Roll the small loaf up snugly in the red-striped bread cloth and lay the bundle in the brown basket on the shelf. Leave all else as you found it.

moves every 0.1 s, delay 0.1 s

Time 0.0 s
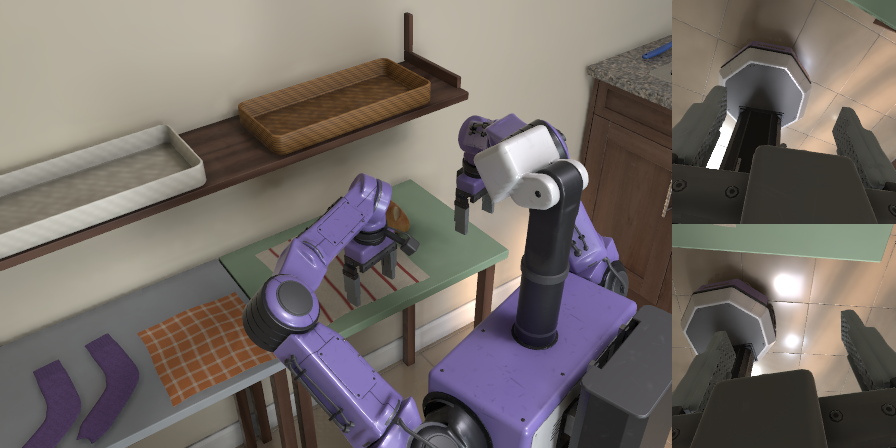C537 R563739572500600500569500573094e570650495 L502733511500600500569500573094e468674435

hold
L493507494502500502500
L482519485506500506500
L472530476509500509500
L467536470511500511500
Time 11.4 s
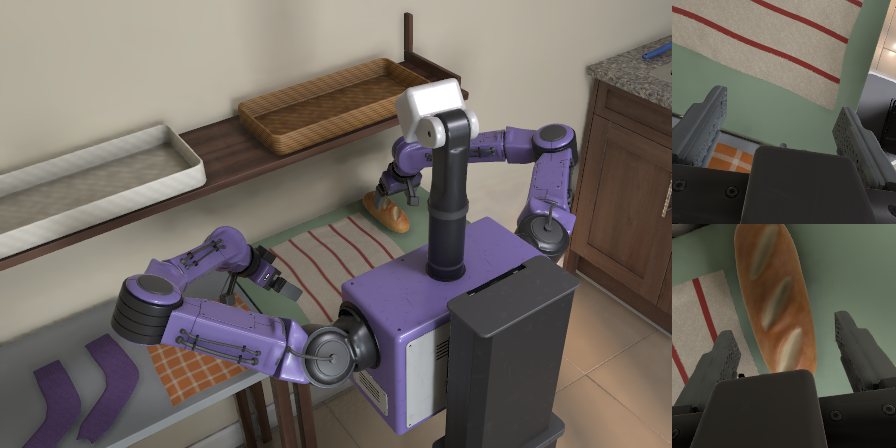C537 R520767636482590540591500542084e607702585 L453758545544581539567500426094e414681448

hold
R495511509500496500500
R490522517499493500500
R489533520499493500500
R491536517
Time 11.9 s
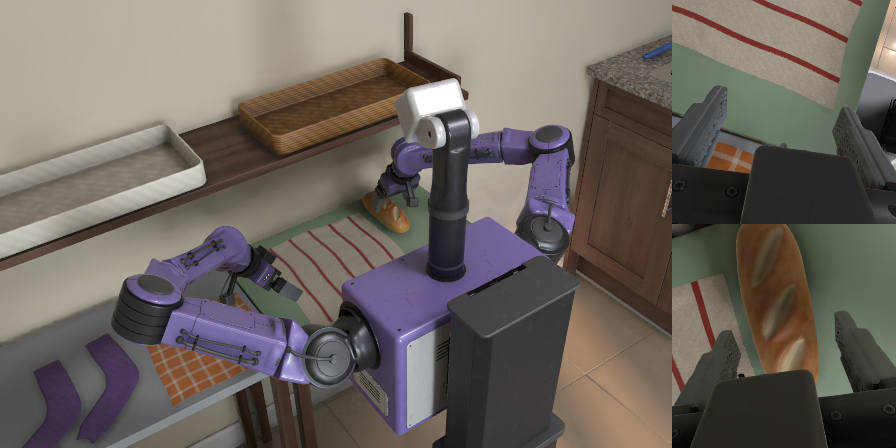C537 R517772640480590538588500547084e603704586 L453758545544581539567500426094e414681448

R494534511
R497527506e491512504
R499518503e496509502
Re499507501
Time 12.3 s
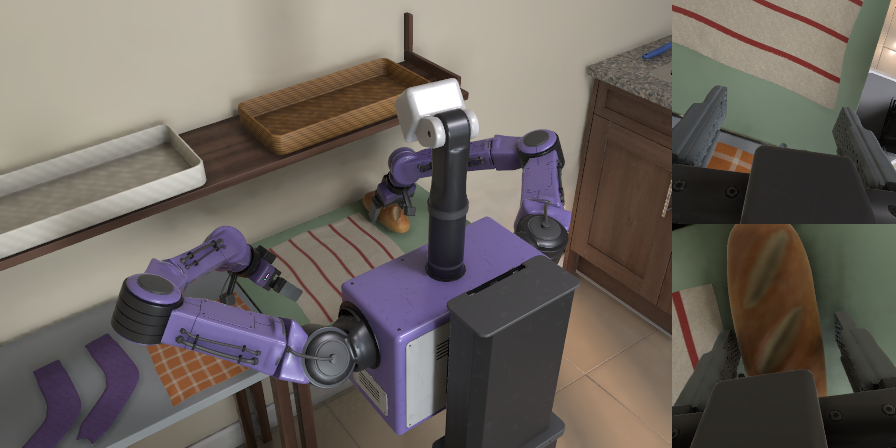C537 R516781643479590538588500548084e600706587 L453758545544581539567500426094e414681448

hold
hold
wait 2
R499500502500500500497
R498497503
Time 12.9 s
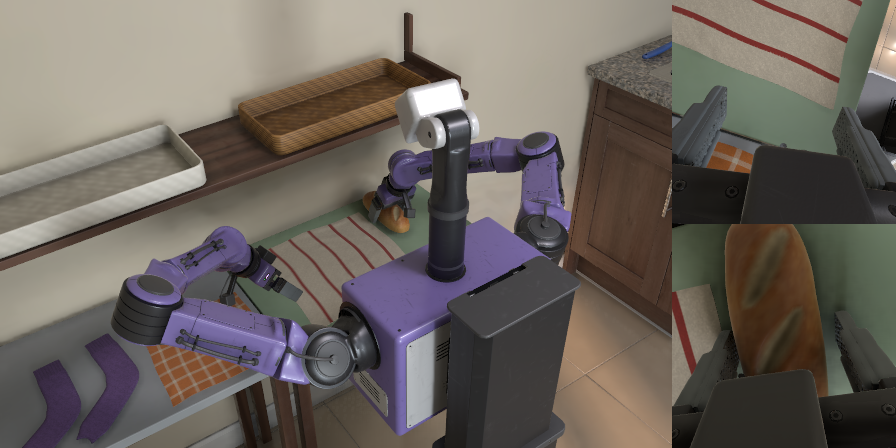C537 R516782643479590538588500548084e600708588 L453758545544581539567500425094e414681448

hold
R498497503500500500497
hold
R500498500500500500497
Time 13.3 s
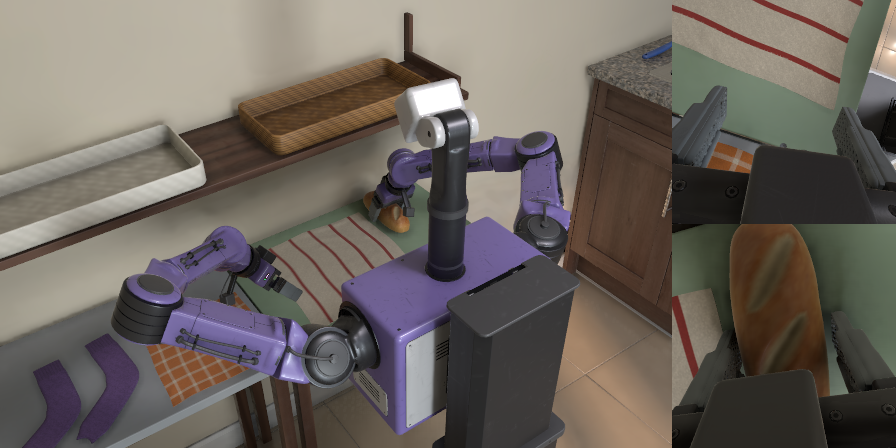C537 R515782644479590538588500548078e599708588 L453758546544581539567500426094e414681448

hold
R500500500500500500497
hold
R500500500500500500497
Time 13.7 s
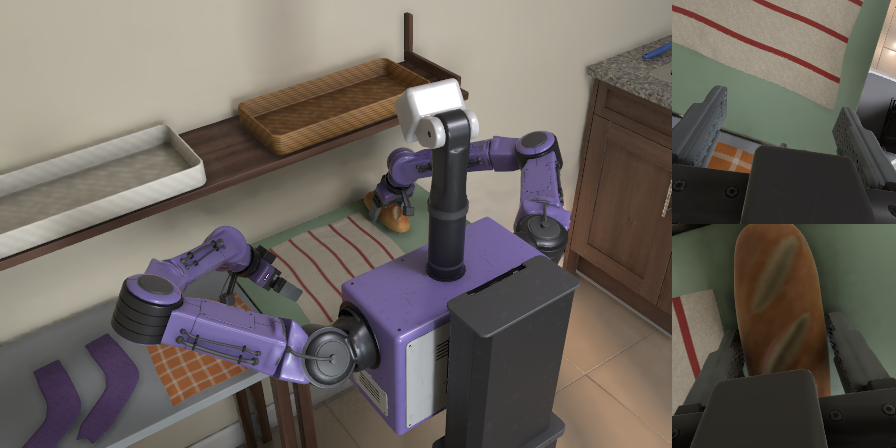C537 R515781644479590538588500548073e599707588 L453758545544581539567500426094e414681448

hold
R500500500500500500497
hold
R500500500500500500497
hold
R500500500500500500497
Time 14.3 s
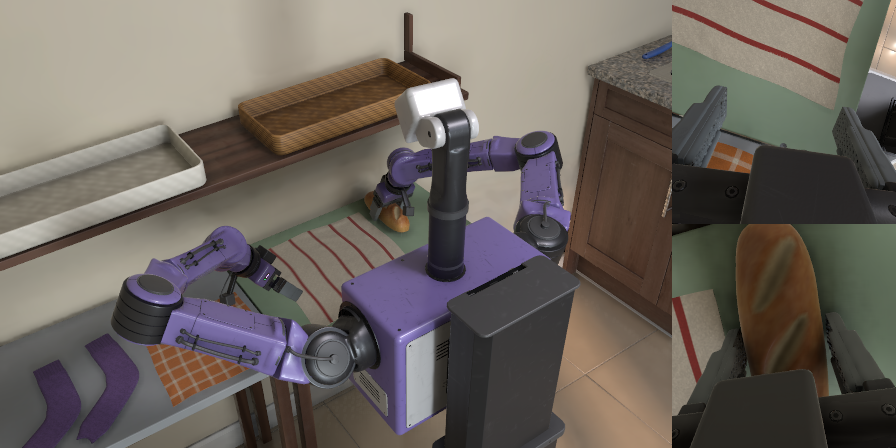C537 R515781644479590538588500548069e599707588 L453758545544581539567500426094e414681448

hold
hold
R500500500500500500497
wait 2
R500486499500496500497 L502502499500500500460
R499474498500492500500 L504505499500500500460
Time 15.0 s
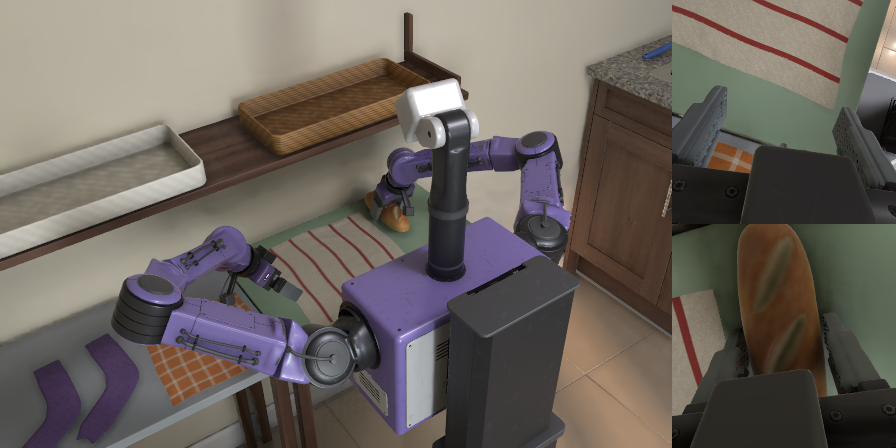C537 R515781644479590538588500548065e599707588 L453758545544581539567500426094e414681448

R494468493500486500500 L506507498500500500460
R489473485500481500497 L507508497500500500461
R483482477500476500500 L507508497
R479491471500472500500 L507508497
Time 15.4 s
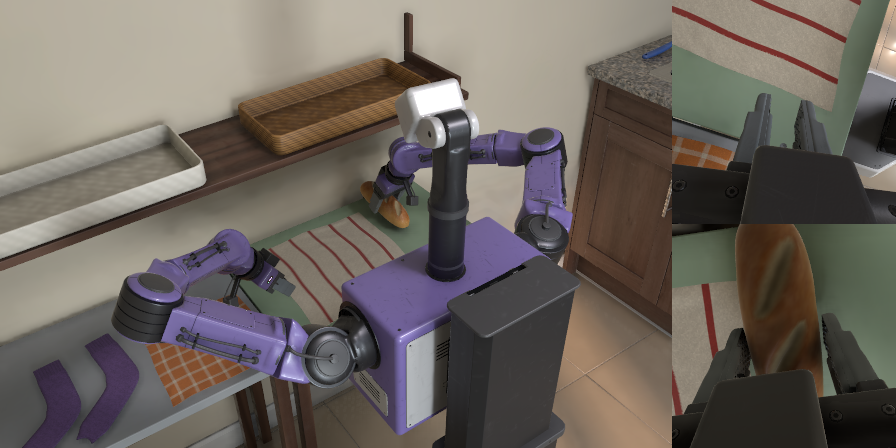C537 R513773641474590535579500561063e601705587 L455760545544581539567500426022e414681448

R476496468500471501500e503506500 L508508497
R475499465500470501497 L508508497
R475500464500470500500 L508508497
R475500464500469500500 L507508497
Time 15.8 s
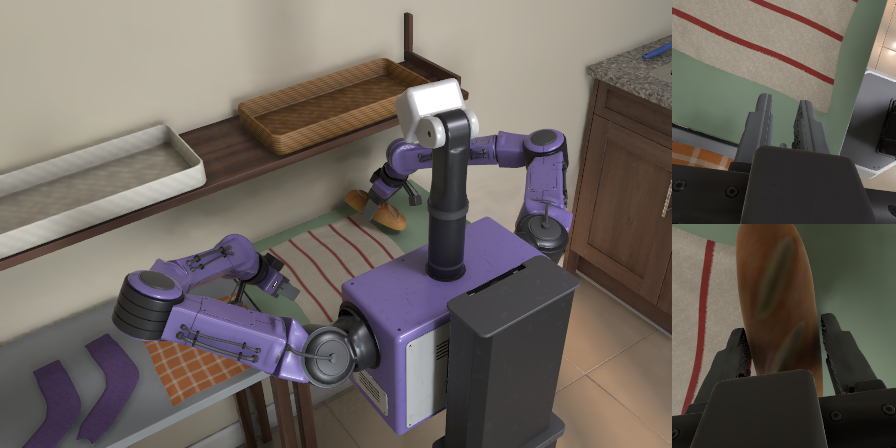C537 R506771631464590525556500583062e602706587 L457762544544581539567500426022e415681449

R475500464500469500500 L507508497
R476500464500470500500 L507508497
R476500463500470501500e491507503 L508508497
R476500464500470501500e487509504 L508508497
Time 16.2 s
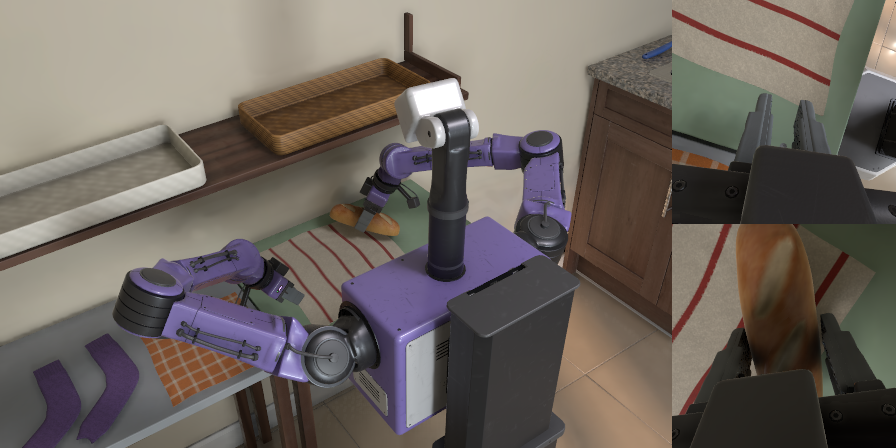C537 R498771619458590512526500597061e600707587 L460765543544581539567500425022e415681451

R477500463500469500500e486509504 L508508497
R476500464500469500500 L507508497
R477500463500469500500 L507508497
R477500464499470501500 L507508497
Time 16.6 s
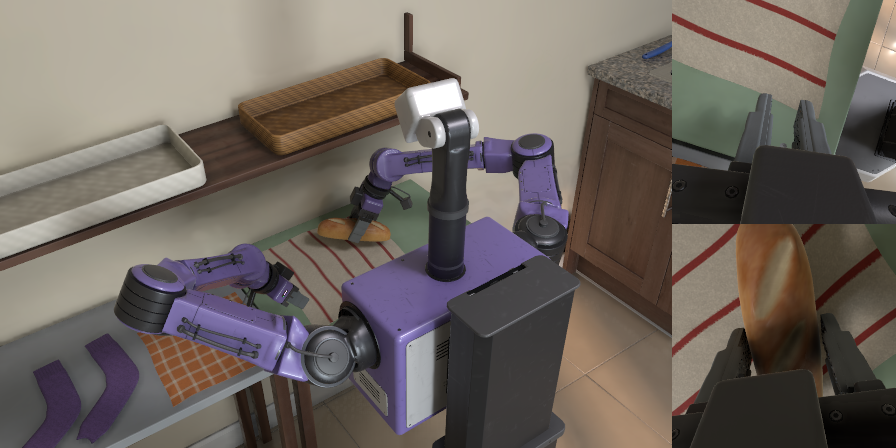C537 R491771608457590497493500600061e596709589 L462768542544581539567500425022e415680452

R479500466500470501500 L507508497
R481502469500471500500 L507508497
R484508473500475500500 L508508497
R488516478500481500500e483514502 L508508497
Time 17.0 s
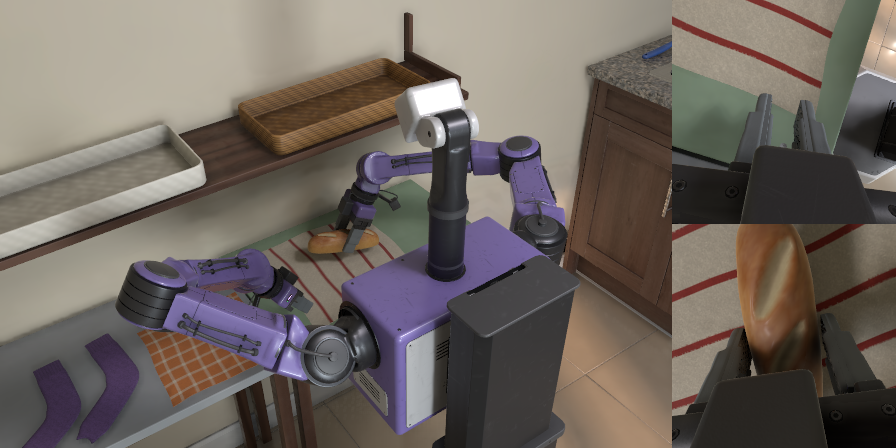C537 R485772597460590483461500592061e589711590 L464770542544581539567500426022e415680454

R492523486500487500500 L508508498
R497525493500492500500 L507508498
R499519497
hold
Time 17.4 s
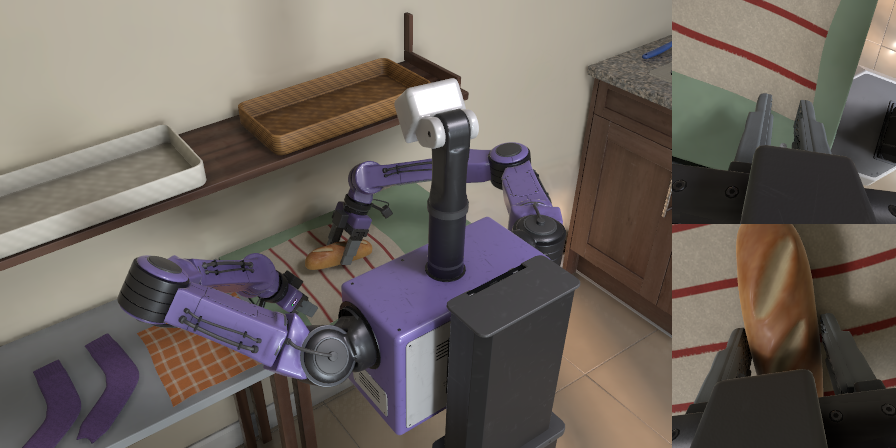C537 R482779593463590477448500585062e584715590 L467773541544581539567500425022e416679456

L501501499
hold
hold
R500500500500500501497
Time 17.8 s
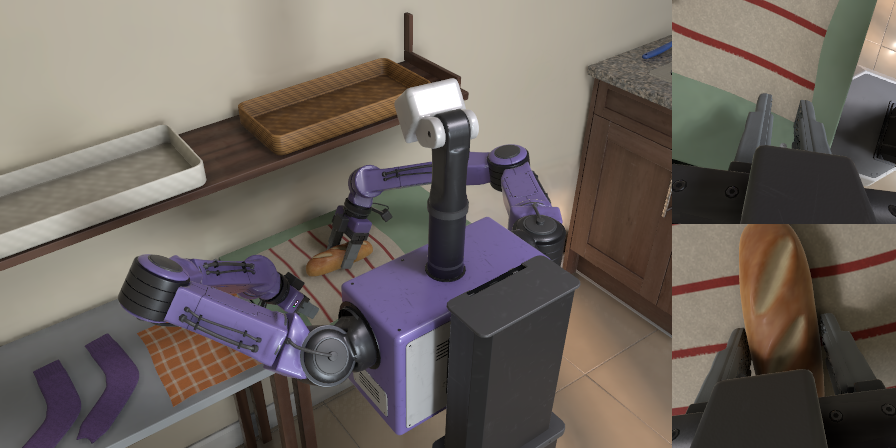C537 R482780592463590477447500585061e584716590 L467773541544581539567500426022e416679457

hold
R500500500
hold
R500500500500500500525
hold
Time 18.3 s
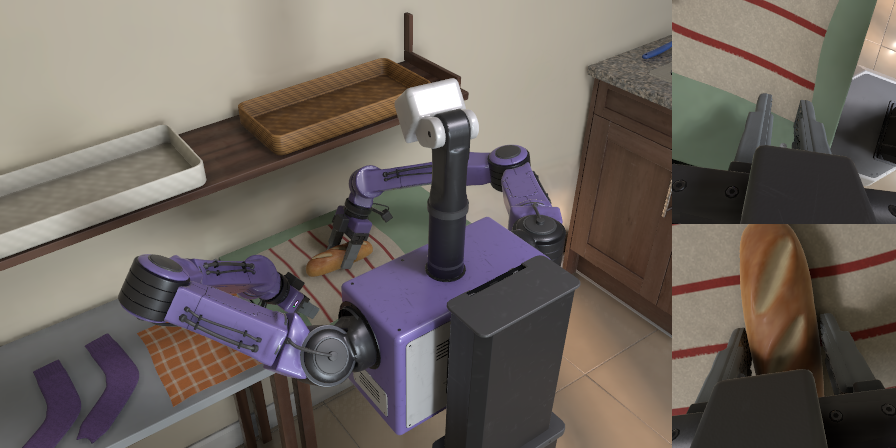C537 R482781593462590477447499585060e584716590 L467773541544581539567500426022e416679457

hold
hold
R502499501
R514491509
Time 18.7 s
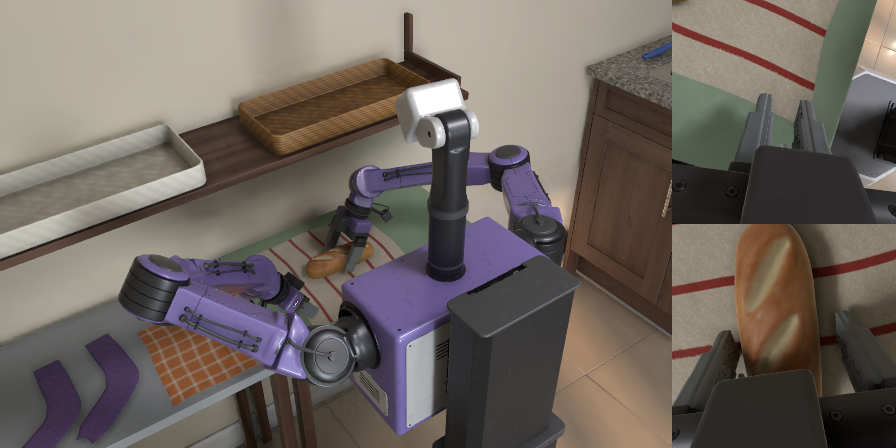C537 R482781593462590477447499585086e584716590 L467773541544581539567500426022e416679457

R528483517
R539476523
R546474523499500500500e541494494
R553477516498502501500
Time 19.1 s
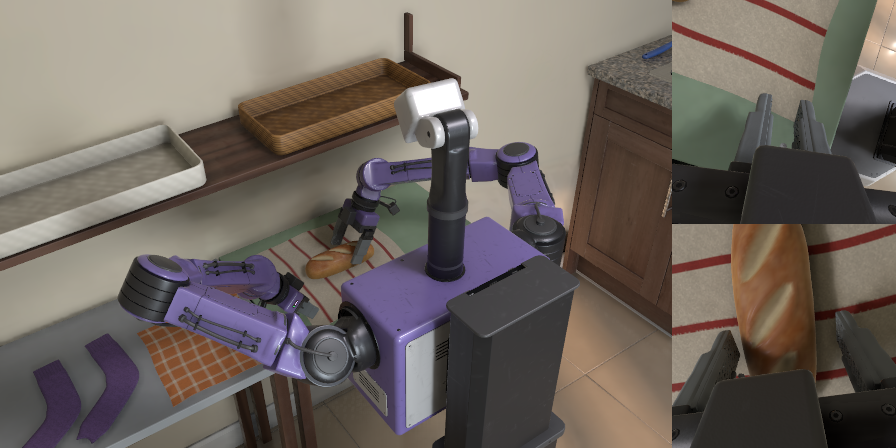C537 R489777597462590477447499585086e590714590 L467773541544581539567500426022e416679457

R559483506497504503500
R563491494497506505500
R564496482497507506500
R561502470496508507500
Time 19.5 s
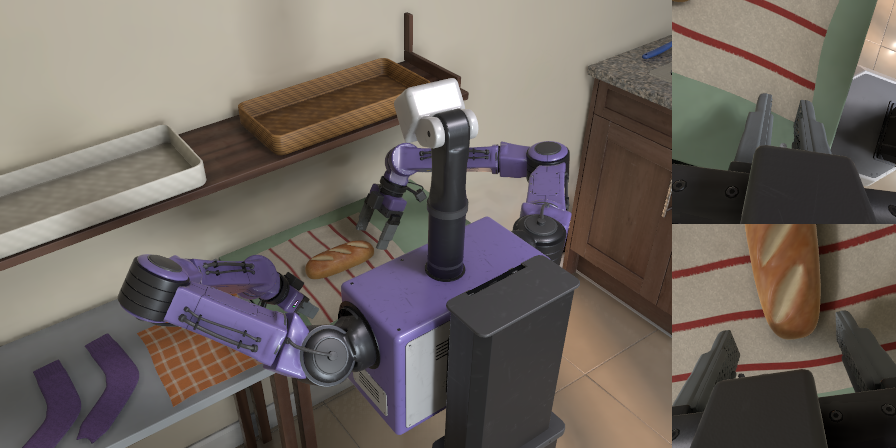C537 R506771601459588477450500587086e607714586 L467773541544581539567500425022e416679457

R558505462496508507500
R555508457495508507500
R551508456496507507500
R537506467497505505500
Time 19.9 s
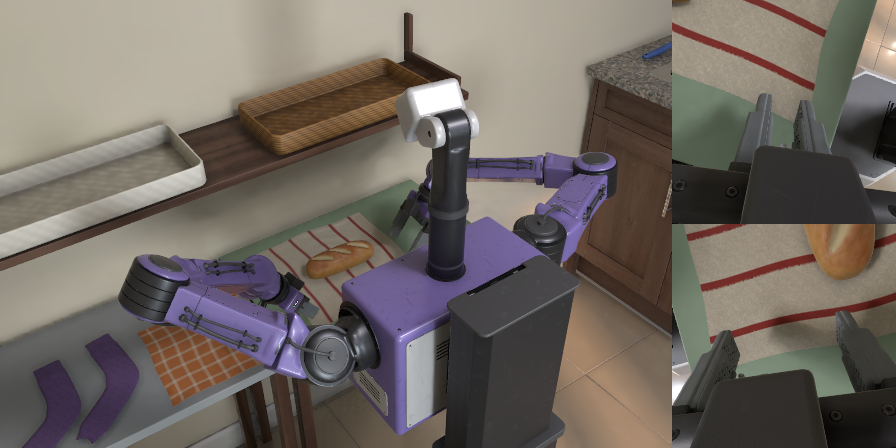C537 R525772591450584478458499591086e630715573 L467773541544581539567500425022e416679457

R521504479
hold
hold
hold
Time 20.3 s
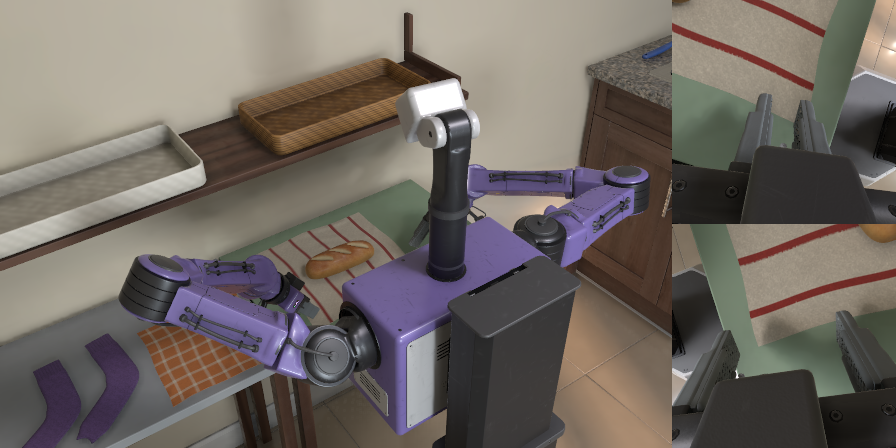C537 R534773583445581478463500593086e640716562 L467773541544581539567500425022e416679457

hold
hold
hold
R497504497499500502460 L505504502502499498500
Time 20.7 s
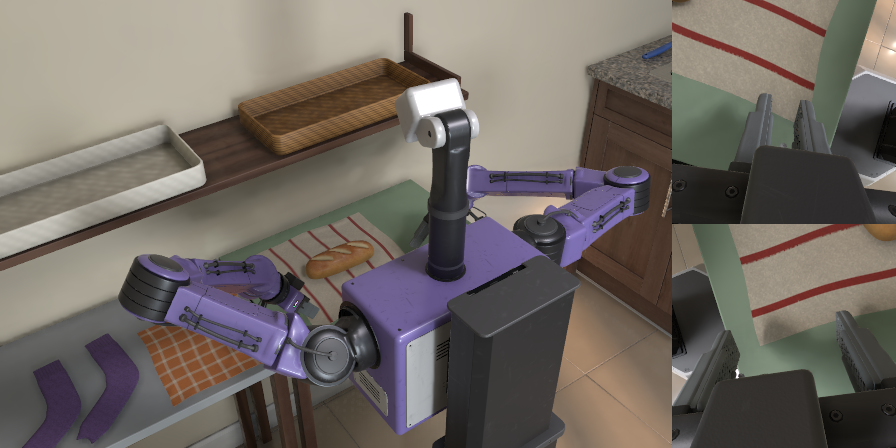C537 R534773583446581478462500593086e640716562 L467773541544581539567500426022e416679457

R493508493498500504460 L510509503503499496500
R490512489497500506460 L514513505505499495500
R489514488497500507472 L514514505505500495500
R490514489498500506500 L512513505505500495500
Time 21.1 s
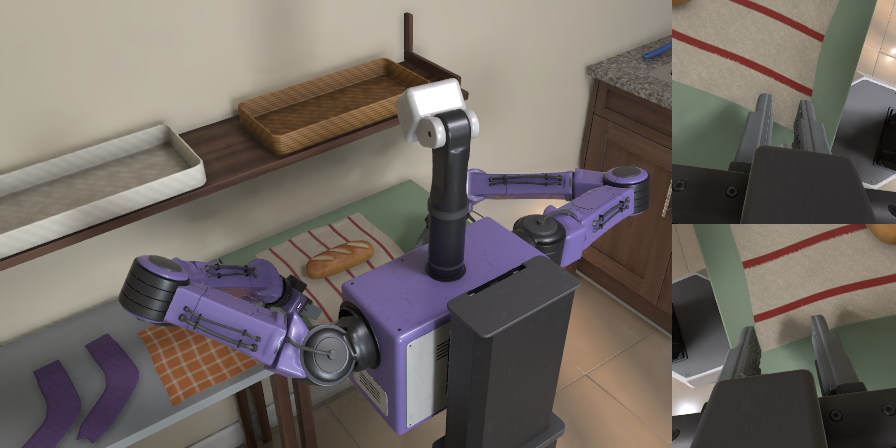C537 R533775581443579476462500593044e640716562 L469775542546579542567500426022e415681459

R493513491498500505500 L509513503
R495512494 L506512502
R498510497 L503511501501500499500
R499508499
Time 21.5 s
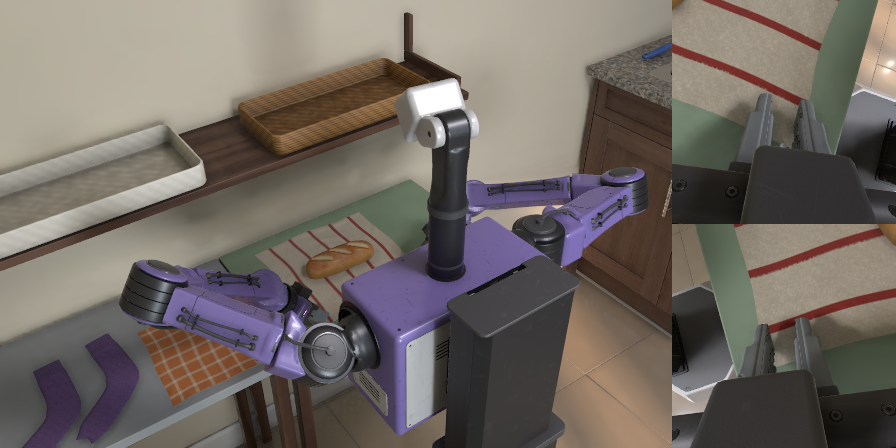C537 R530779578439575475462500593022e640717563 L473780543549575545567500426022e413685462

hold
hold
hold
R500502500500500500496 L500503500500500500496
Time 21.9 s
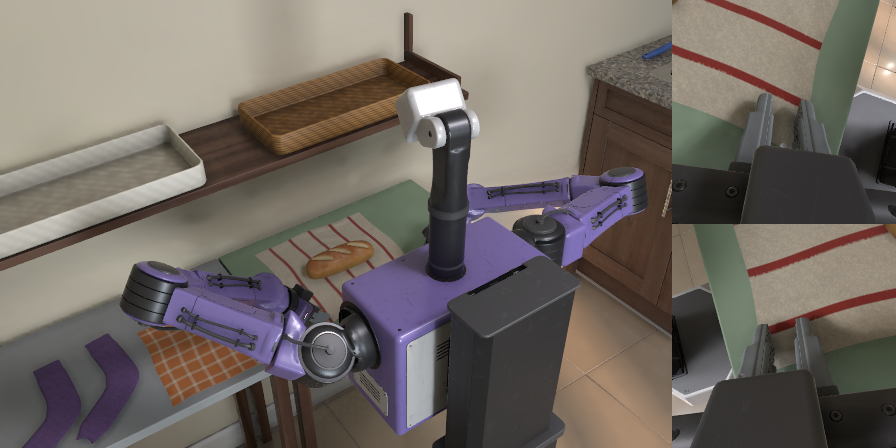C537 R530781578438574475462500593022e639717563 L473781543549574545567500426022e413687463

hold
R500502500500500500496 L499503500500500500496
R500502501500500499496
R500502501500500499496 L499503500499500501496
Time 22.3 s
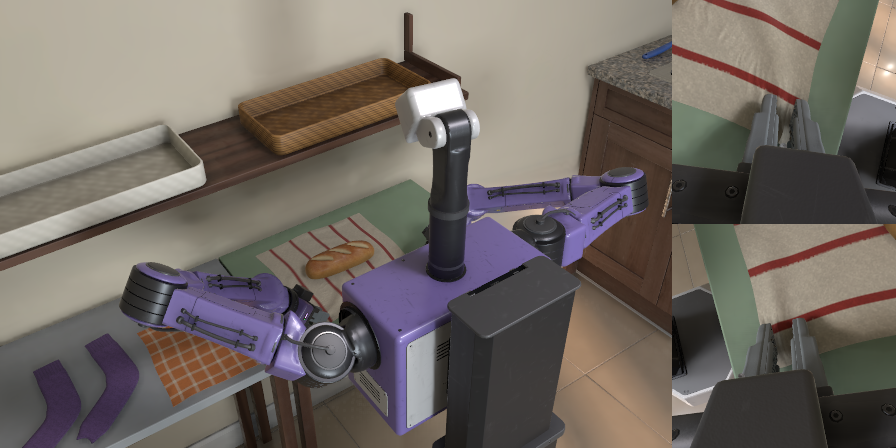C537 R530781577438574475462500593016e640717563 L473781543550574546567500426015e413687462

R500502501500500499496
R500502501500500500496 L499503500499500501497
hold
R500502501500500500497 L499503501500500500497
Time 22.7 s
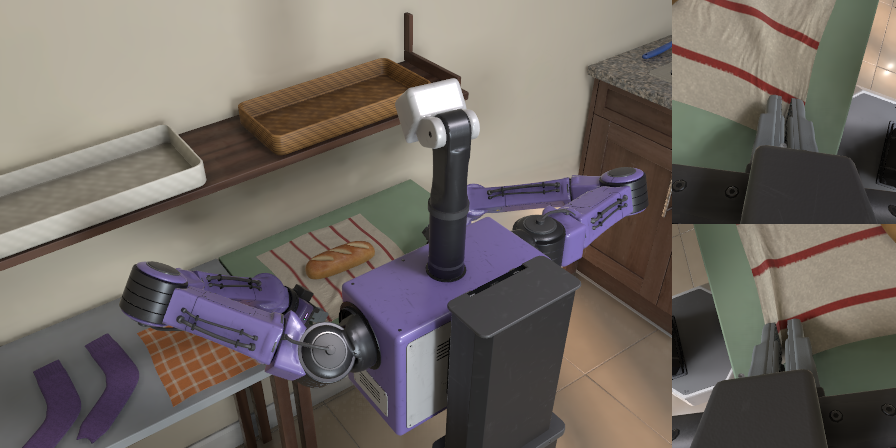C537 R530781578438574475462500593008e639717563 L473781543550574545567500426007e413687462

hold
R500502501500500499497
hold
hold
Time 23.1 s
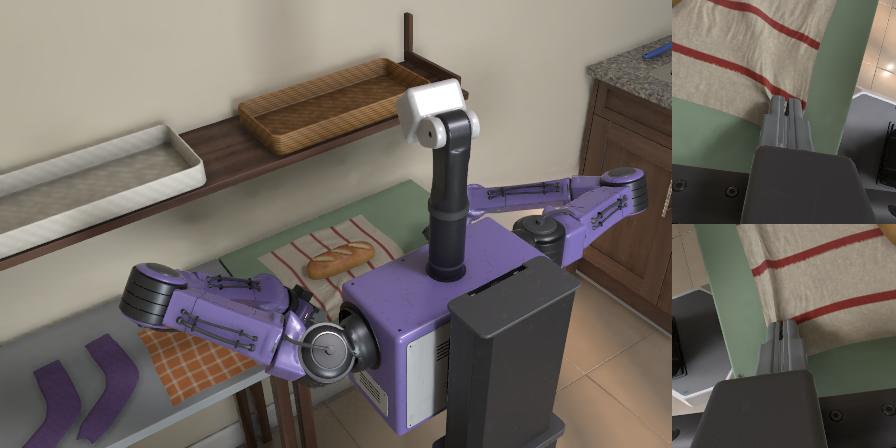C537 R530781577438574474462500593001e640717563 L473781543550574546567500426002e413687462

hold
R497485506491508499500 L496485505494493494500
R494468511483517498505 L493468511489485486500
R491457516474524498500 L491456516485478478500
